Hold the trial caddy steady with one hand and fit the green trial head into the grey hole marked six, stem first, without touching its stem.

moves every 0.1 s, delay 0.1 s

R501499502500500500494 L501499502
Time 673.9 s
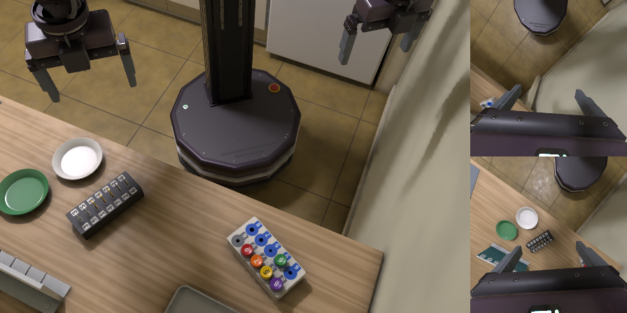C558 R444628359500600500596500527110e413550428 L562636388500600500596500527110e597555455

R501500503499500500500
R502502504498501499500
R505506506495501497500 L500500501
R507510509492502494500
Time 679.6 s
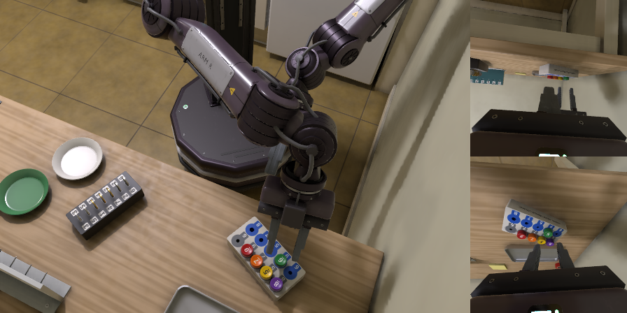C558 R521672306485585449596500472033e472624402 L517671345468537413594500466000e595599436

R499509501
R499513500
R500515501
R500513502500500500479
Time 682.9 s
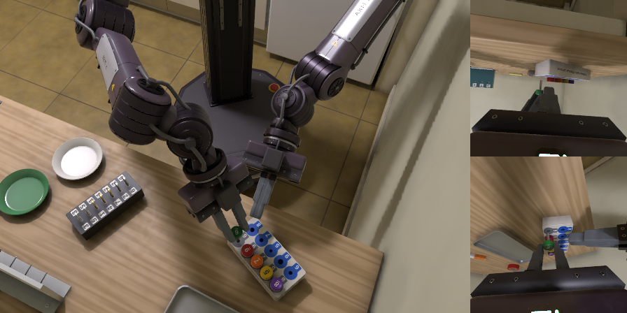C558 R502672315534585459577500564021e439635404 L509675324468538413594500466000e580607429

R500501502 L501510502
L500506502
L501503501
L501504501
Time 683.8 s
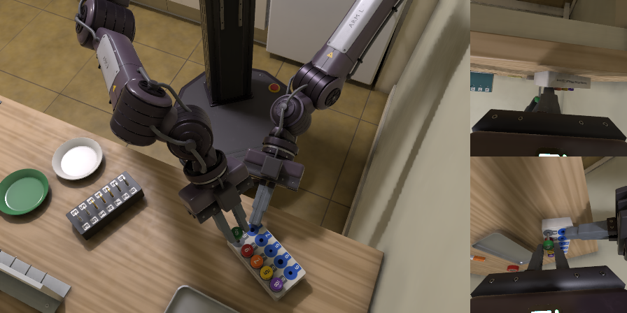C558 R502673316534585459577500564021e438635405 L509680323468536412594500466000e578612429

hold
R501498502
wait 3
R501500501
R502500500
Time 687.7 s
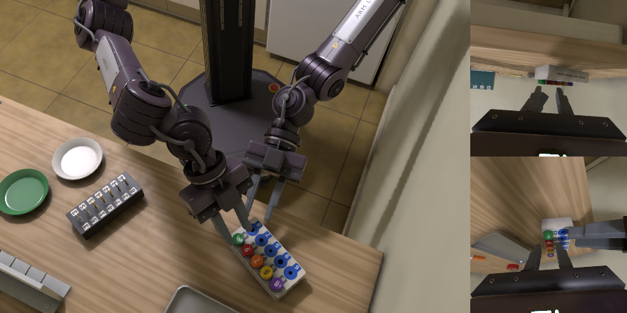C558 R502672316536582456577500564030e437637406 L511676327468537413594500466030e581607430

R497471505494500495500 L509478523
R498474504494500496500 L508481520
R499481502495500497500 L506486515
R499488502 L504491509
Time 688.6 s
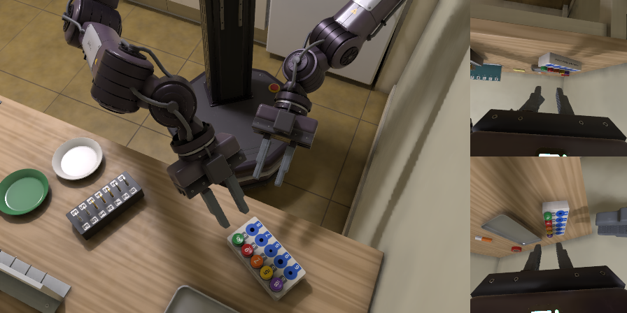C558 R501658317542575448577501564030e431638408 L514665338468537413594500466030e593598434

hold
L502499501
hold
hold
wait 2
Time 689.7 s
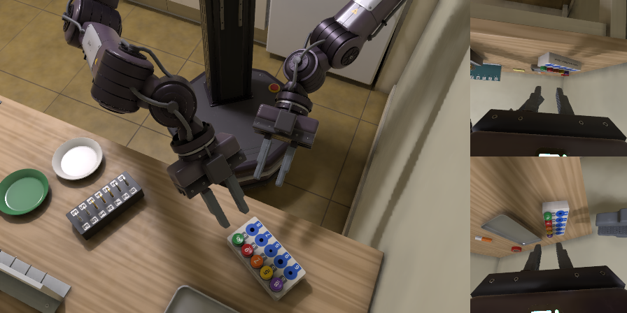C558 R501659317542575448577501564030e431638408 L515665338468537413594500466030e593598434

done
